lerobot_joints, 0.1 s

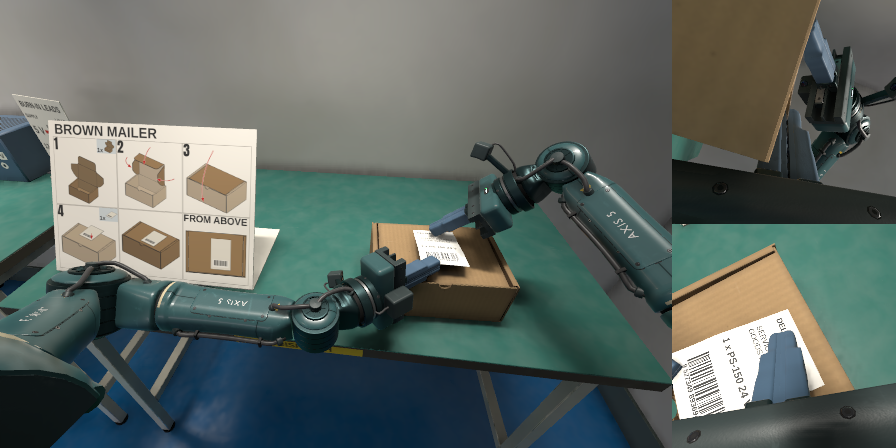R joints 68 15 -50 62 -89 80 -54, 588 1 112, 0 71 -71, 100 0 1, 0. L joints 50 42 -82 120 -38 -37 12, 485 4 110, 77 -64 0, 10 12 99, 0. Torso joints 260. Base. Head 20 37. Camera 111 30 452, 75 27 -60, 34 -94 0
{"right_j1.pos": 68.1, "right_j2.pos": 14.8, "right_j3.pos": -50.1, "right_j4.pos": 61.6, "right_j5.pos": -89.5, "right_j6.pos": 80.0, "right_j7.pos": -54.4, "right_grip.pos": 0, "left_j1.pos": 50.1, "left_j2.pos": 42.3, "left_j3.pos": -81.7, "left_j4.pos": 120.1, "left_j5.pos": -37.7, "left_j6.pos": -36.8, "left_j7.pos": 12.4, "left_grip.pos": 0, "t1.pos": 260.1, "forward.pos": 0.0, "left.pos": 0.0, "turn_left.pos": 0.0, "pan.pos": 20.0, "tilt.pos": 37.0}

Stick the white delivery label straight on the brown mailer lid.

{"right_j1.pos": 67.2, "right_j2.pos": 14.6, "right_j3.pos": -50.5, "right_j4.pos": 61.4, "right_j5.pos": -89.8, "right_j6.pos": 79.0, "right_j7.pos": -55.0, "right_grip.pos": 0, "left_j1.pos": 50.1, "left_j2.pos": 42.3, "left_j3.pos": -81.7, "left_j4.pos": 120.1, "left_j5.pos": -37.6, "left_j6.pos": -36.8, "left_j7.pos": 12.4, "left_grip.pos": 0, "t1.pos": 260.1, "forward.pos": 0.0, "left.pos": 0.3, "turn_left.pos": 0.0, "pan.pos": 19.9, "tilt.pos": 37.0}
